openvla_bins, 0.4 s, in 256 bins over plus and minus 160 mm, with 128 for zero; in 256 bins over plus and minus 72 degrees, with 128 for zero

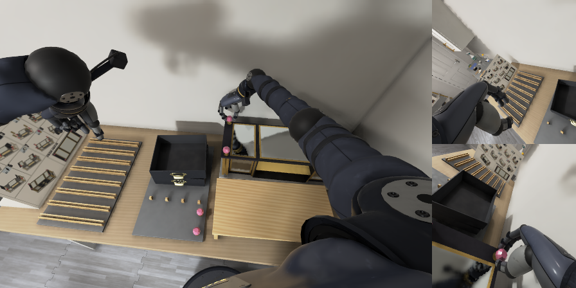R 60 -118 877, 9 63 77, -96 -16 24, 21, tips 15 27 125, 23 62 125, 6 64 126, -10 43 56, -22 42 51. L -297 -32 471, 0 62 78, 82 45 -35, 29, tips 15 -25 124, 24 -68 125, 7 -69 125, -10 -40 66, -21 -39 60. Base. Head -25 52. Camera 826, 0 -62 -79

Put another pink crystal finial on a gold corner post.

128 130 131 128 131 132 15 129 130 127 128 127 127 128 128 128 128 128 128 128 128 128 128 128 128 128 128 128 77 128 128 128 128 128 128 128 128 128 128 128 128 128 128 128 128 128 128 128 128
